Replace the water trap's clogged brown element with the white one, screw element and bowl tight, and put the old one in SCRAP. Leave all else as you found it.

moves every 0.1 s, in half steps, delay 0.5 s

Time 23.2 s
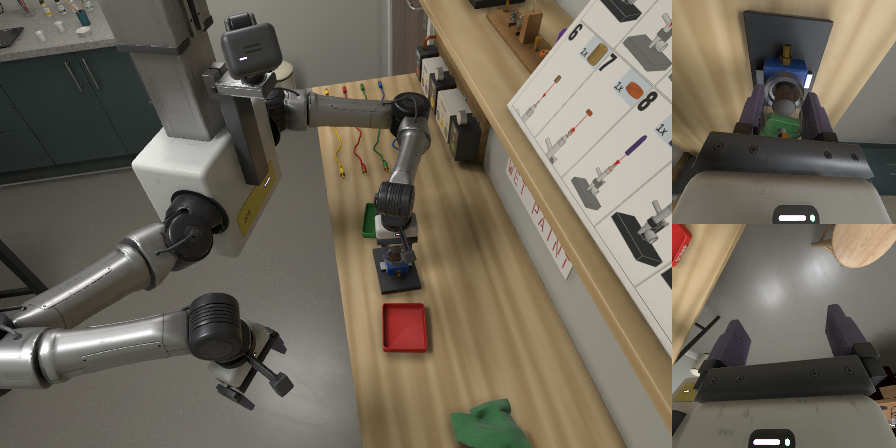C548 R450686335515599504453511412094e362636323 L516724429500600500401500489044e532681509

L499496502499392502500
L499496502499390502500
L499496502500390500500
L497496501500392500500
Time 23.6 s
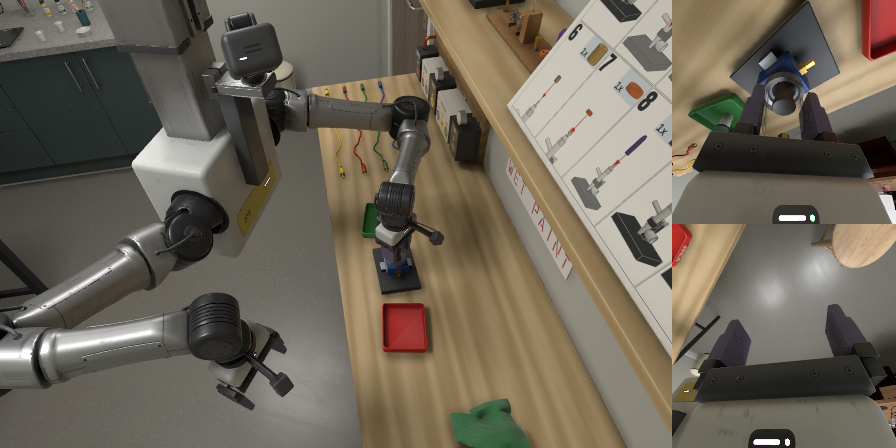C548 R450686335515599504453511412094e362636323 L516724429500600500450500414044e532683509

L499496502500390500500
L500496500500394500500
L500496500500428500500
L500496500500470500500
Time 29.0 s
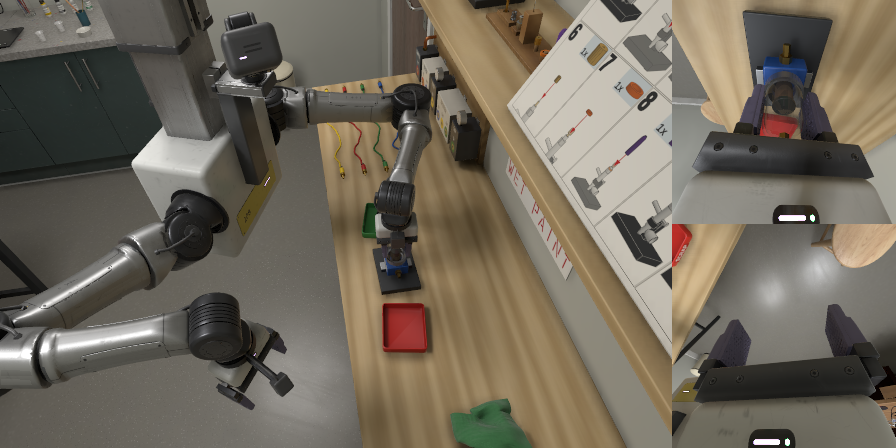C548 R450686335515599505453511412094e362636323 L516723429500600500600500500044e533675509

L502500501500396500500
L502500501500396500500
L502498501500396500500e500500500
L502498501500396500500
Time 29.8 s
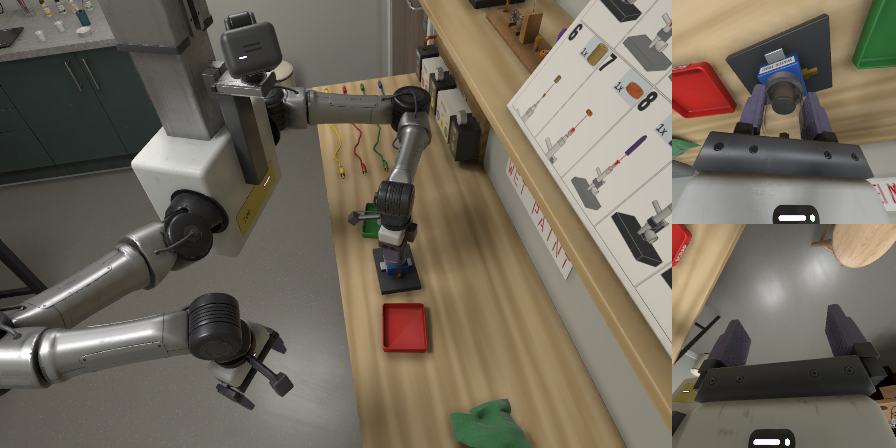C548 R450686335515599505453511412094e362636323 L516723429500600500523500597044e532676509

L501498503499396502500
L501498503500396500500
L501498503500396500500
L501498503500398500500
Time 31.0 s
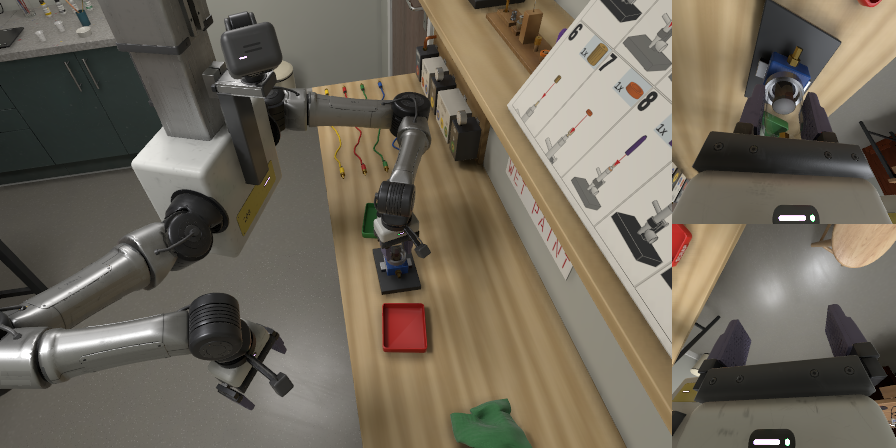C548 R450686335515599504453511412094e362636323 L516723429500600500414500449044e532681509

hold
hold
L499486502500506500500
L501468503500512500500
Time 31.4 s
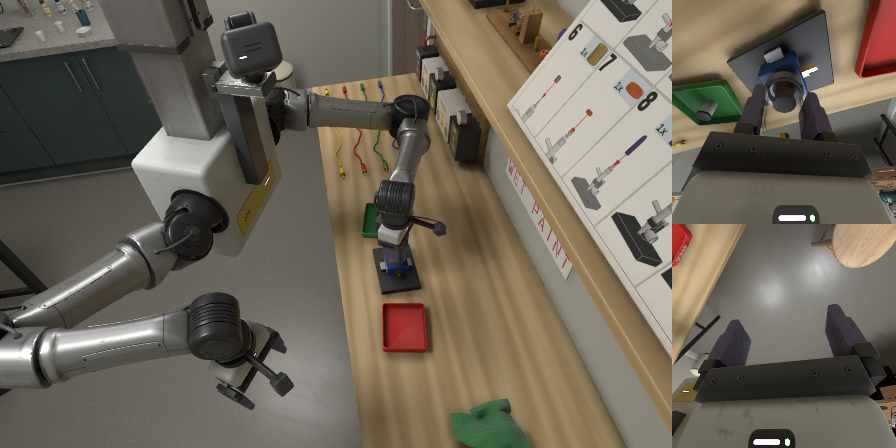C548 R450686335515599505453511412094e362636323 L516723429500600500456500410044e532682509

L509454505495520496500
L518448510491526490500
L532460524487524483500
L547482536483518475500
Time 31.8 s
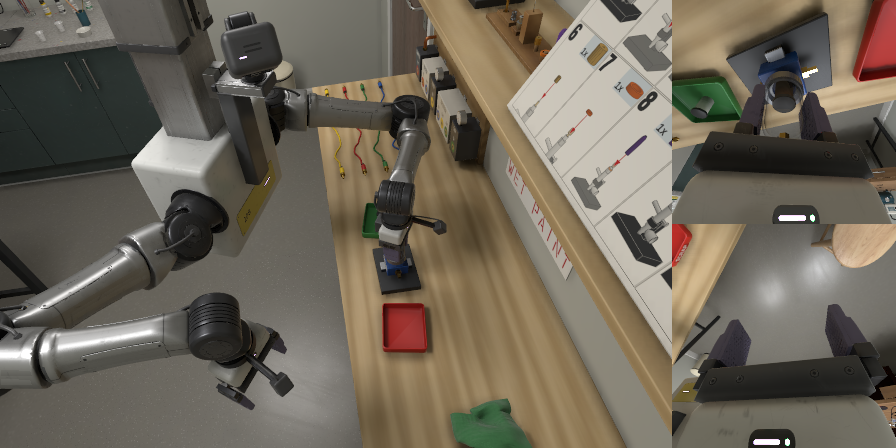C548 R450686335515599505453511412094e362636323 L516722429500600500457500409044e532682509

L554502540482514472500
L554514540485514471500
L550524539494520481500
L544530539507526492500
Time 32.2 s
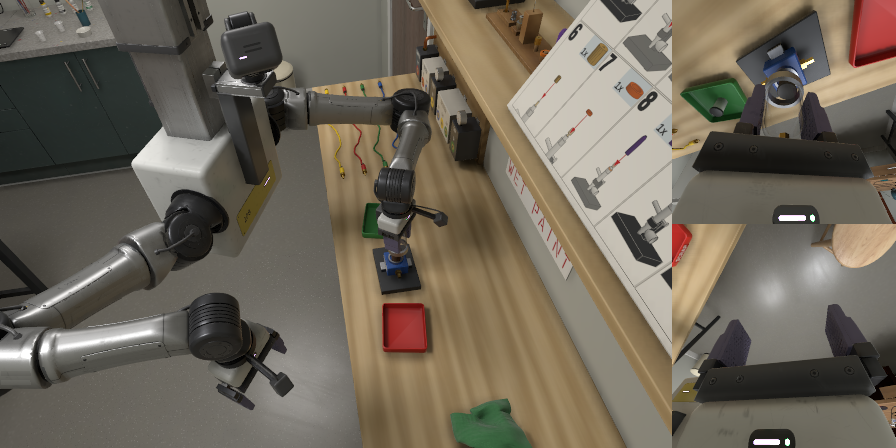C548 R450686335515599505453511412094e362636323 L519713431505600495444498417044e532676515

L537540539517524506500
L532548535521518518500
L525554530521514524500
L517558525521514524500
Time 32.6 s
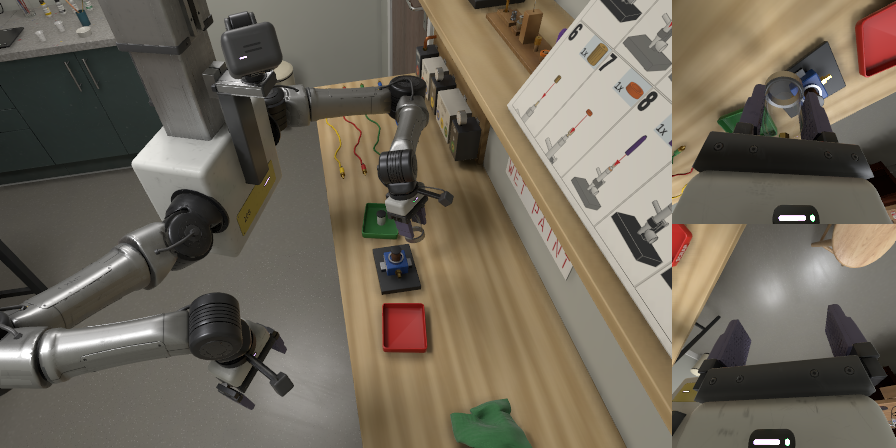C548 R450686336515599505453511412094e362636323 L529713438522596483435501424044e531677527

L509556516517520519500
L506552508511528512500e500516487
L503540503504526506500e500508494
L501526503501520503500
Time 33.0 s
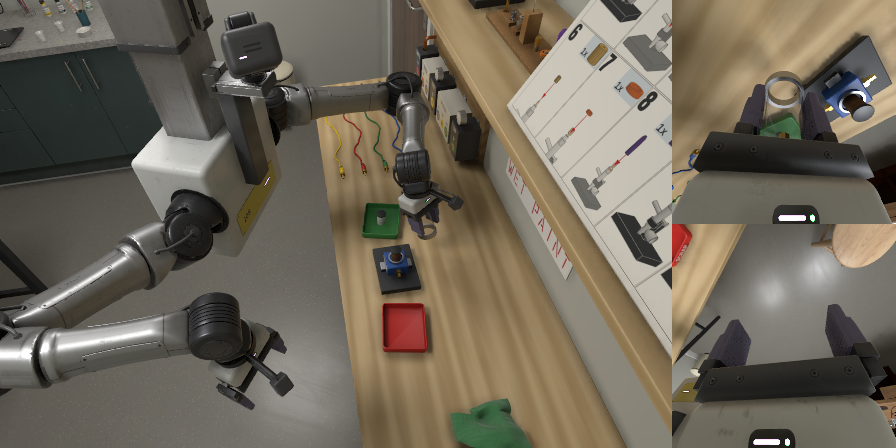C548 R450686335515599505453511412094e362636323 L537721447516598489423505436044e530679533

L500510500500512500500
hold
L500502500
hold
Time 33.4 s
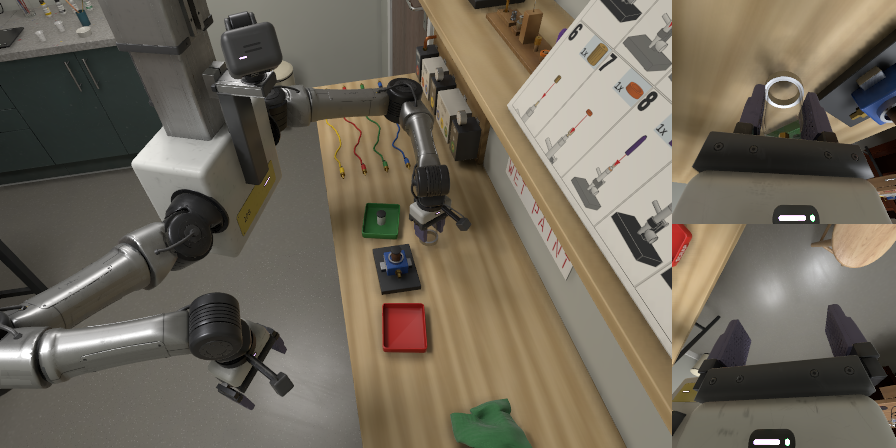C548 R450686335515599504453511412094e362636323 L540735450500600500412500452044e530684531

L500502500498500499520
hold
hold
hold
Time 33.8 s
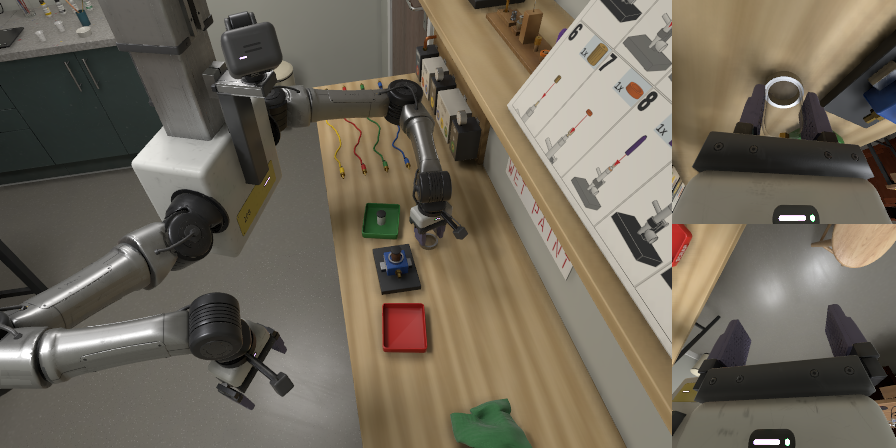C548 R450686335515599505453511412094e362636323 L540737450500600500409500458044e530684531

hold
hold
hold
L500478500500504500500
L500452500500512500500
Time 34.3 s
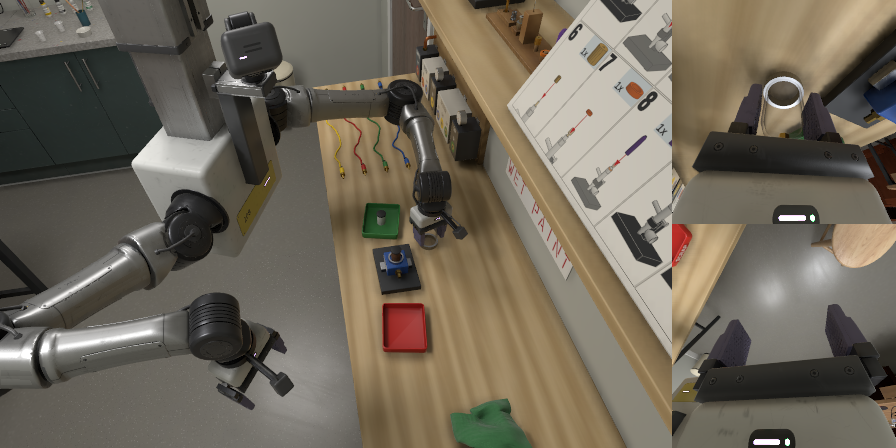C548 R450686335515599505453511412094e362636323 L540737450500600500409500459060e529684531

L499434497498520495500
L494428492494526487500
L484434479490524480500
L475444468485518476492
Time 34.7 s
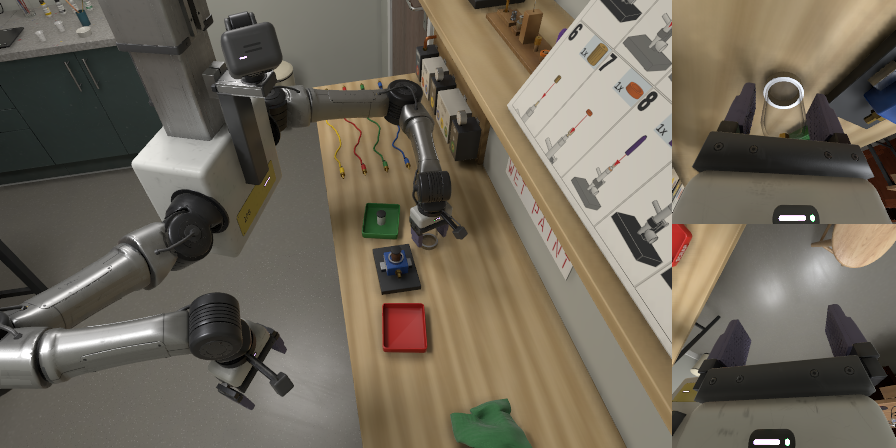C548 R450686335515599505453511412094e362636323 L540735450500600500409500460064e530683531

L465454460481516474500
L458464456483518477500
L451476453494518492500
L445486453511516512500
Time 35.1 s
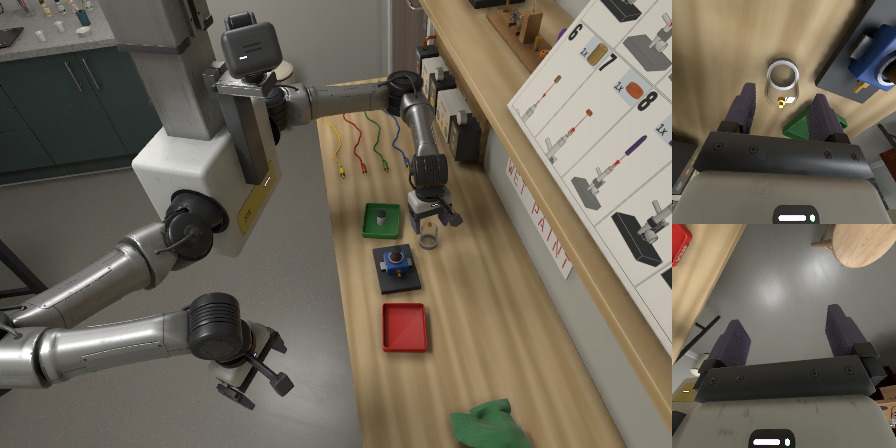C548 R450686336515599505453511412094e362636323 L539721449509600495403507475064e530676532

L444498455519514524500
L445510457523514525500
L454522469520516522500
L469530480514516515500
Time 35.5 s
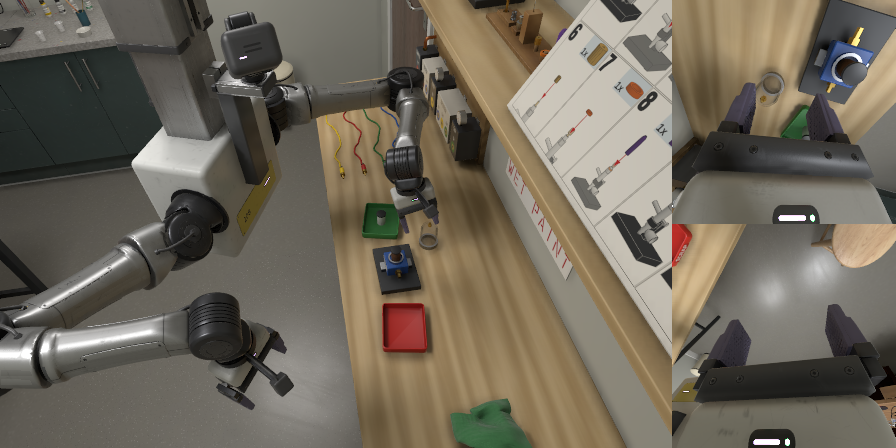C548 R450686336515599505453511412094e362636323 L531713441522596483403519485061e531674530

L484524490508510507500
hold
L500502500
hold
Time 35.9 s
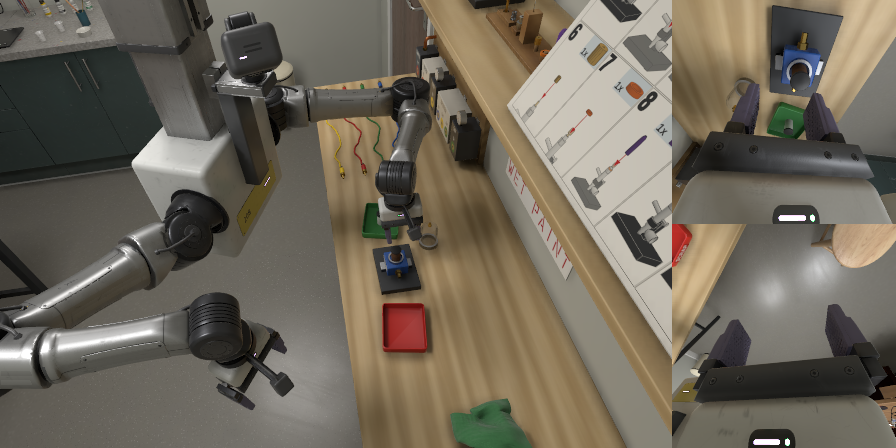C548 R450686335515599504453511412094e362636323 L518714430503600497400503500056e533673512

hold
hold
L501520498498500499486
L501538498
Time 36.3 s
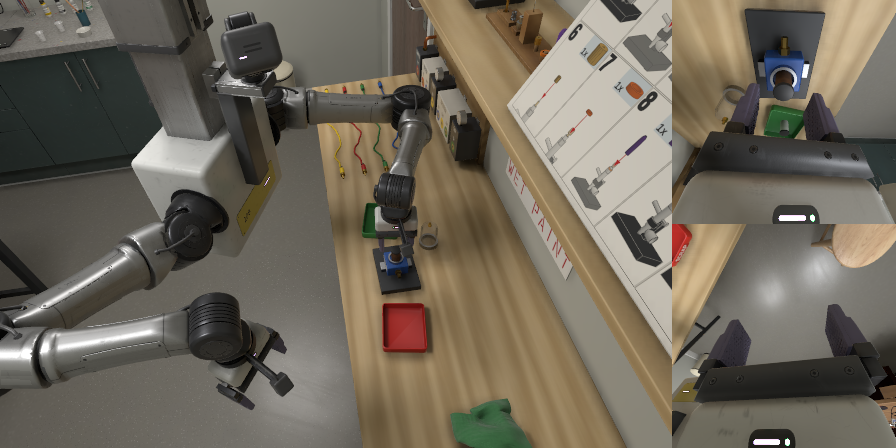C548 R450686335515599505453511412094e362636323 L516718429500600500400500504056e533675509

L498538499
L500526500
hold
L500504500
hold
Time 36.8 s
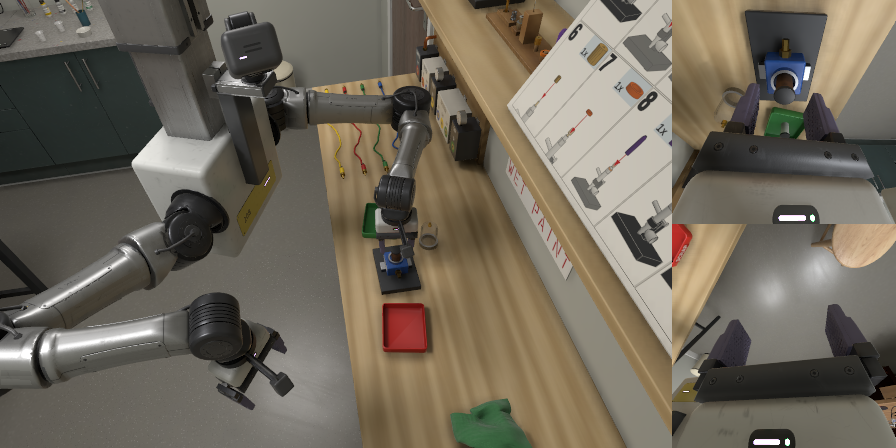C548 R450686335515599505453511412094e362636323 L516722429500600500400500504056e532678509

L500500500499500502460
L500500500499500502460
L500500500500500500467
hold
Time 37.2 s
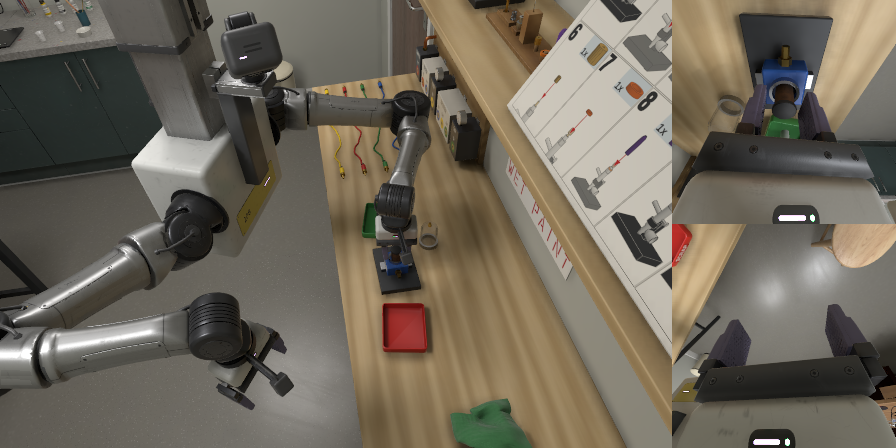C548 R450686335515599505453511412094e362636323 L516725429500600500400500504042e532680509

hold
hold
L500500500500478500500
L500500500500438500500e499498496
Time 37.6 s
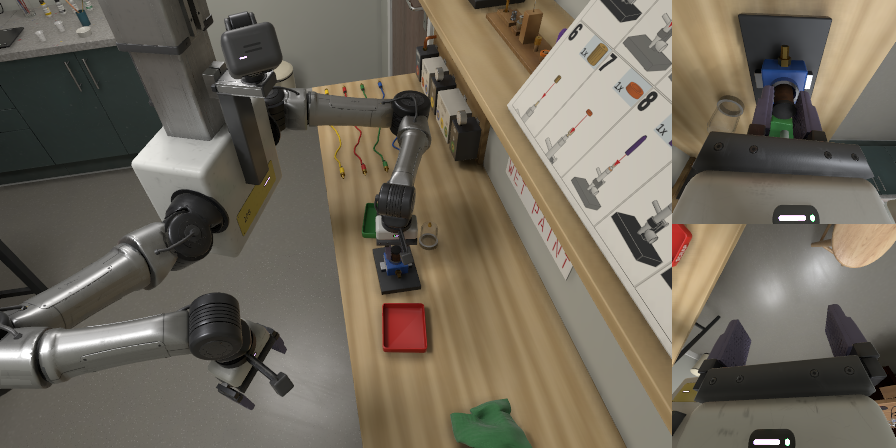C548 R450686335515599505453511412094e362636323 L516725429500600499400500504026e532680509

L500500500500410500500
L500500500500400500500
L500500500502400501500
L500500500502400501500
L500500500500400500500
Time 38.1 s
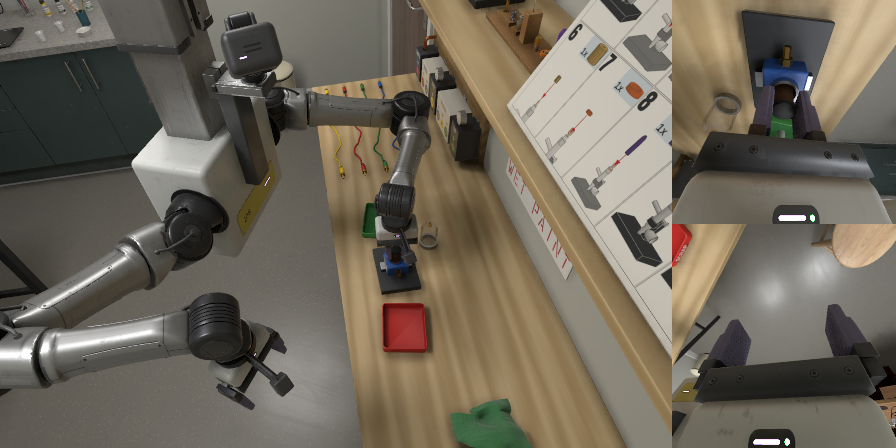C548 R450686335515599505453511412094e362636323 L516725429500600499401500483026e532680509

L500500500500400500500
L500500500499400502500
L500500500499400502500
L500500500500400500500
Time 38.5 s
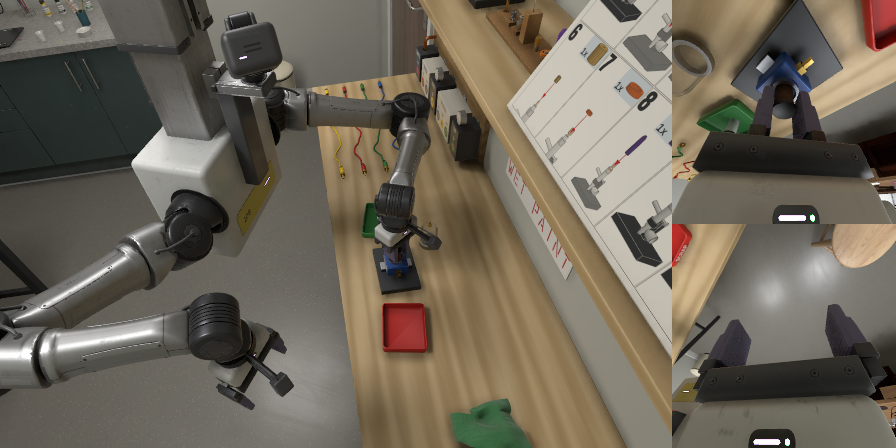C548 R450686335515599505453511412094e362636323 L516725429500600500439500421026e532682509

L500500500500400500500e499504497
L500500500499402502500
L500500500499400502500
L500500500502422501500
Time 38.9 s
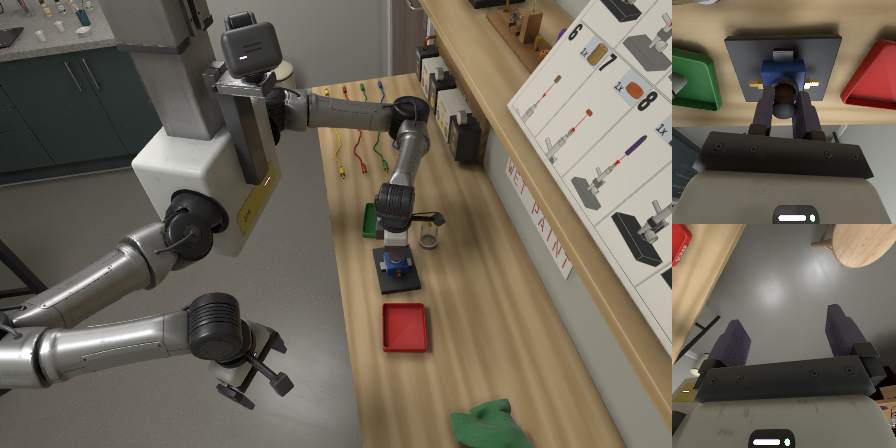C548 R450686335515599505453511412094e362636323 L516725429500600499500499400026e532684509

L500500500502462501500
hold
hold
L500500500500500500510
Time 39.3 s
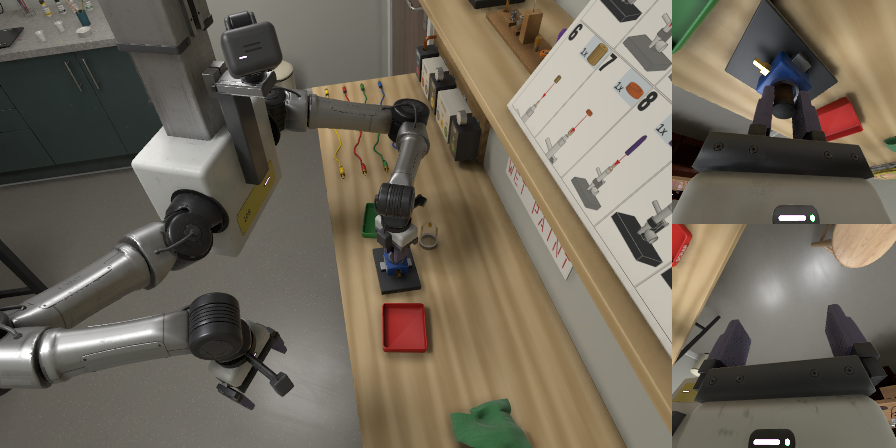C548 R450686335515599505453511412094e362635323 L516725429500600499575499434026e531686509

L500500500500500500507
hold
hold
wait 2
L500500500500508500500
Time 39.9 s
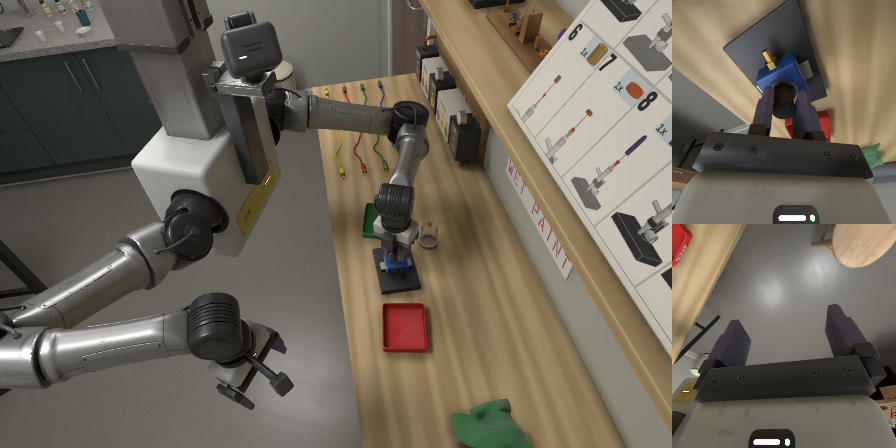C548 R450686335515599505453511412094e362635323 L516725429501600499585499447026e531687509

L500500500500546500500
L500500500500586500500
L500500500500606500500
L500500500500608500500
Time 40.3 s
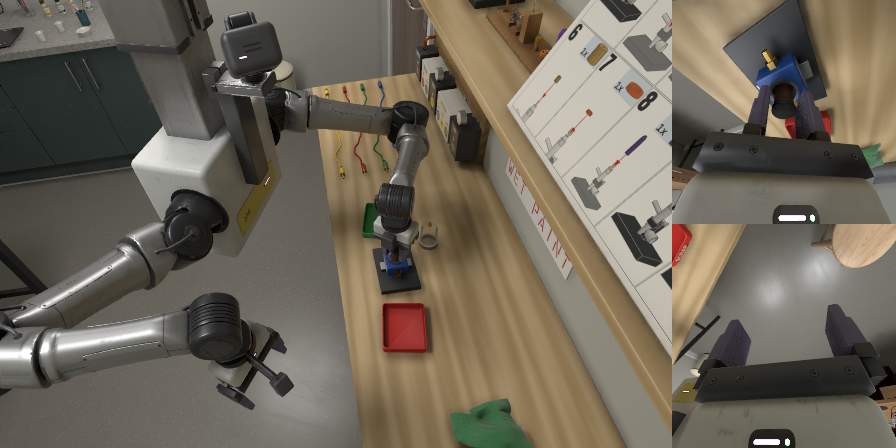C548 R450686335515599505453511412094e362635323 L516725429500600500585500447033e531687509

L500500500500608500500
L500500500500610500500
L500500500500610500500
L500498500498608499500
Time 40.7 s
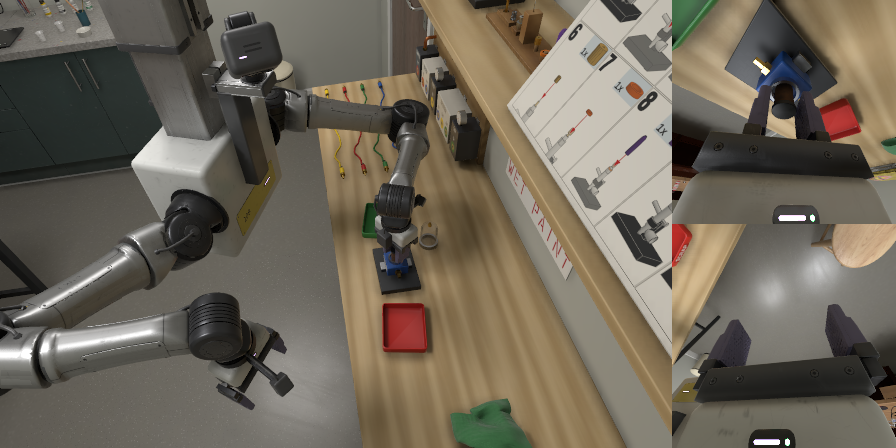C548 R450686335515599505453511412094e362635323 L516725429500600500546500411033e531685509

L500498500498608499500
L500500500500610500500
L500500500500610500500
L500500500500608500500
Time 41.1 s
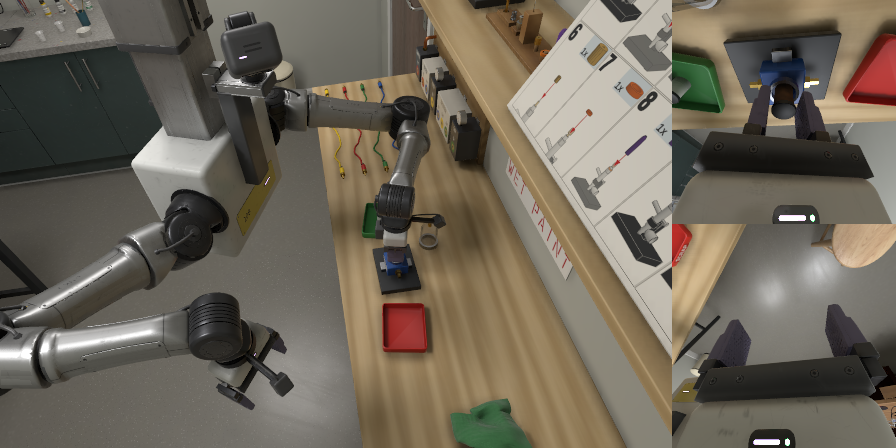C548 R450686335515599505453511412094e362635323 L516725429500600500476500403033e532683509

L500500500500608500500e502486501
L500500500498610499500
L501500498498610499500
L500500500501608498500
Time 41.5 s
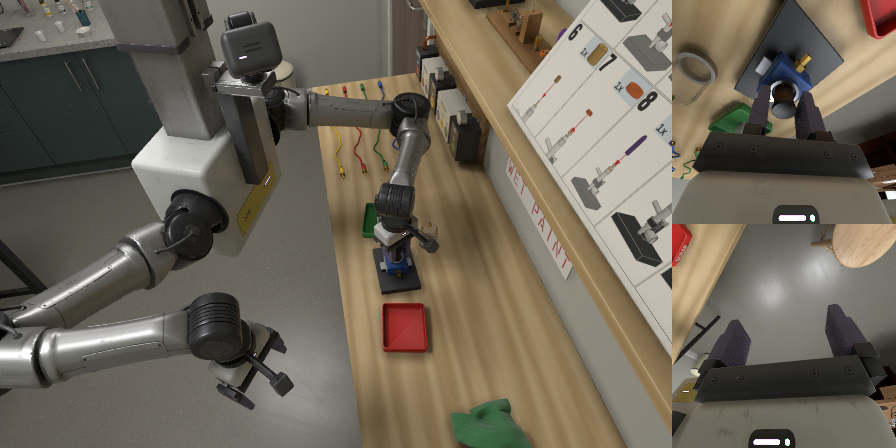C548 R450686335515599505453511412094e362635323 L516725429500600500408500461033e532681509

L500500500501608498500
L500500500500610500500
L500500500500610500500
L500500500500608500500
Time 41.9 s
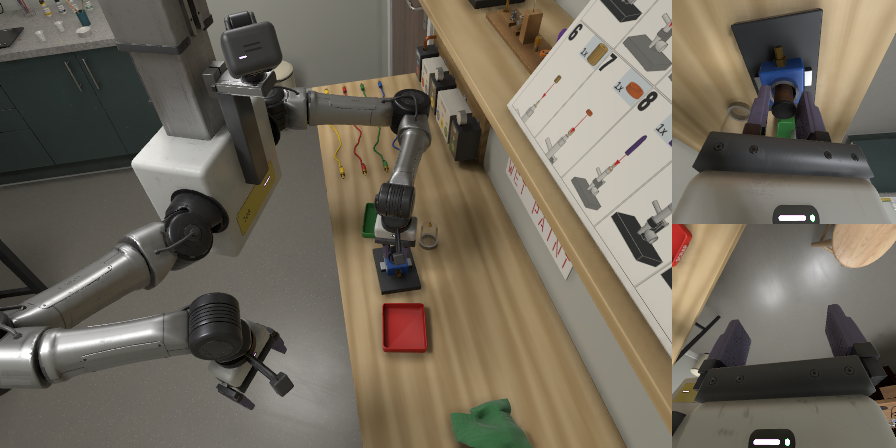C548 R450686335515599505453511412094e362635323 L516725429500600499408500540033e532678509

L500500500500608500500
L500500500500610500500
L500500500500610500500
L500500500500608500500
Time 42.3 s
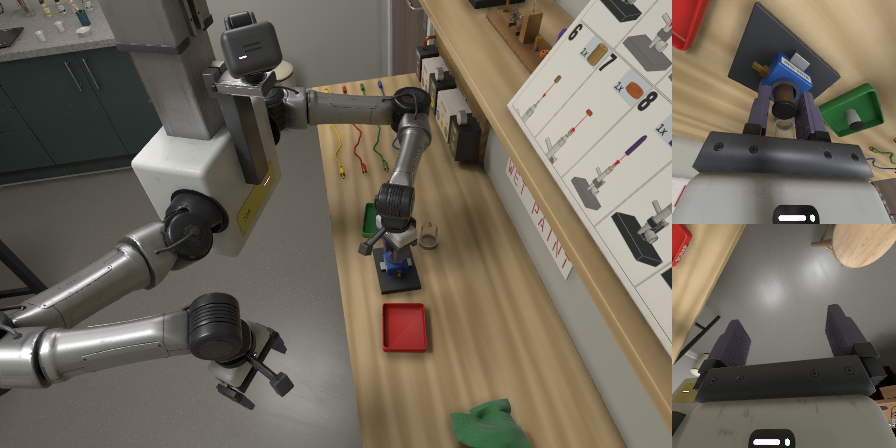C548 R450686335515599505453511412094e362635323 L516725429500600500467500594033e532677509

L500500500500608500500
L500500500500608500500e501488498
L500500500498610499500
L500500500498602499500
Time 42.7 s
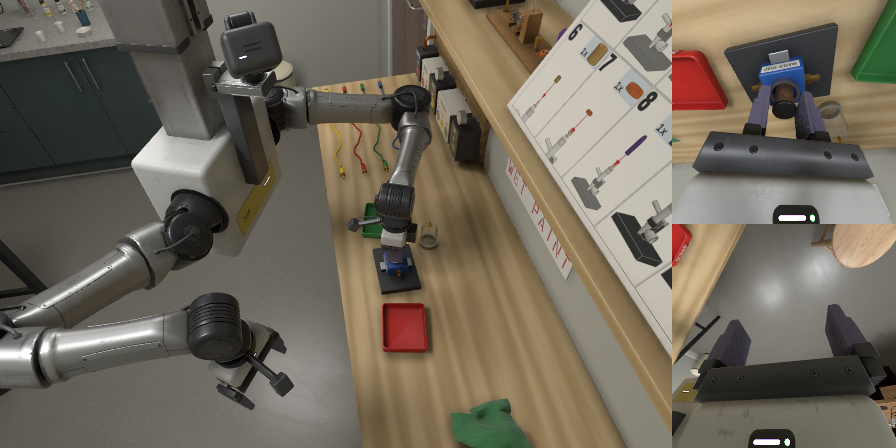C548 R450686335515599505453511412094e362635323 L516725429500600500537500593033e532676509

L500500500500564500500
hold
hold
L500500500500500500467
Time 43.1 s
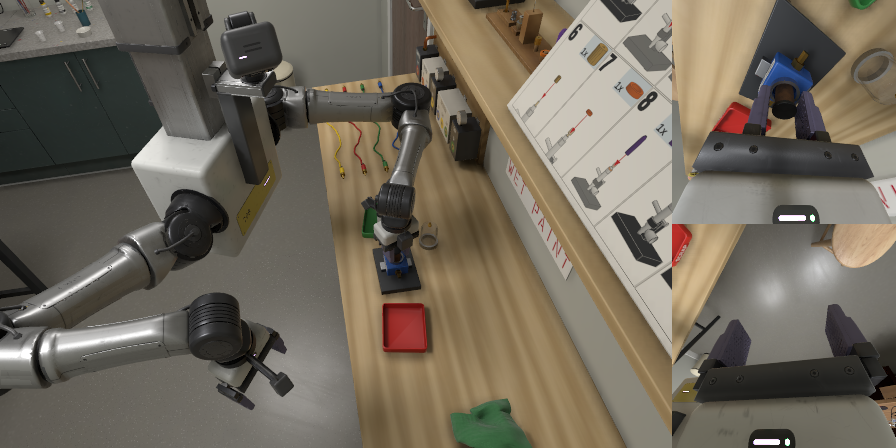C548 R450686335515599505453511412094e362635323 L516725429500600500593500537033e533674509

hold
hold
hold
hold
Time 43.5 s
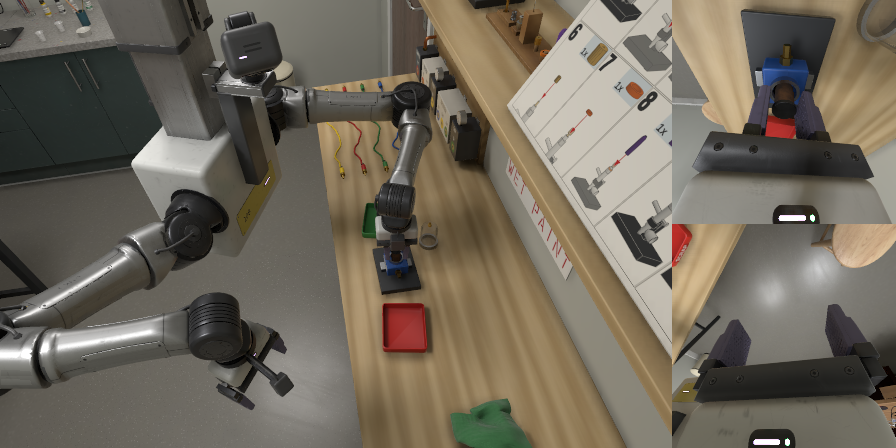C548 R450686335515599505453511412094e362635323 L516725429500600499600500499033e533673509

hold
L500500500500492500500
L500500500500454500500
L500500500500414500500
L500500500500396500500
L500498500502392501500
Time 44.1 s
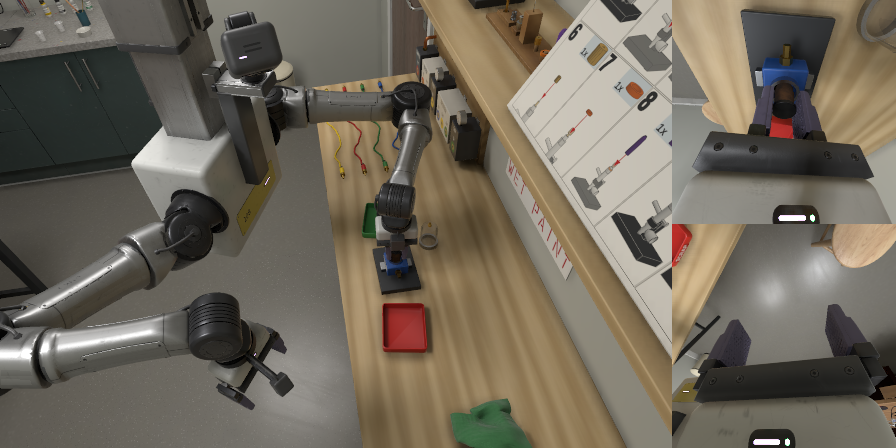C548 R450686335515599505453511412094e362635323 L516725429500600499600500499026e533673509

L500498500502390501500
L500498500500390500500e500500500
L500498500500390500500
L500498500500392500500
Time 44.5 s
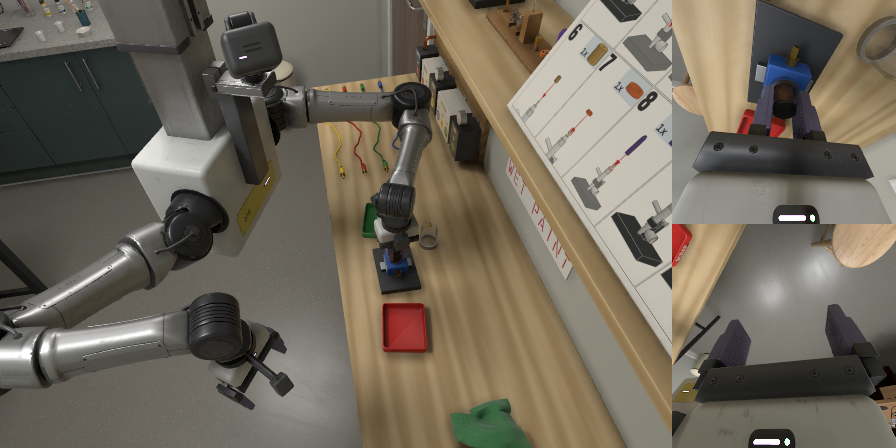C548 R450686335515599505453511412094e362635323 L516725429500600499591501541026e533674509

L498498499500392500500
L498498499499390502500
L498498499499390502500
L498498499500390500500
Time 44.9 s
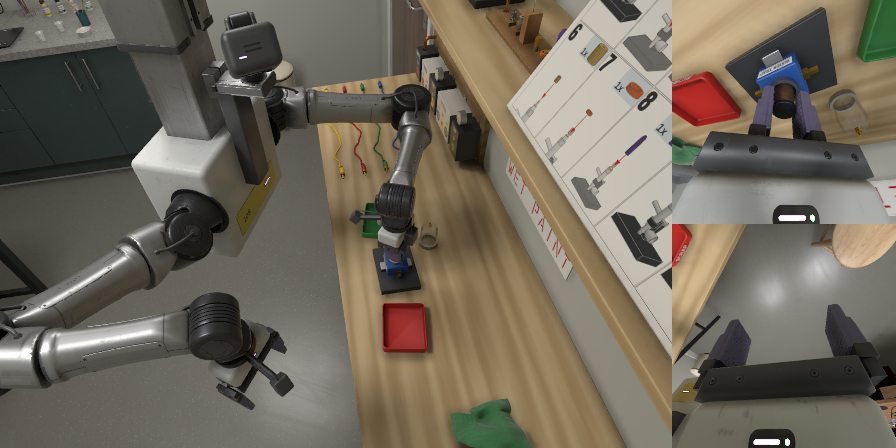C548 R450686335515599505453511412094e362635323 L516725429500600499542501591026e533675509

L498498499500392500500e499500496
L499498497499392502500
L499498497499390502500
L499496497499390502500
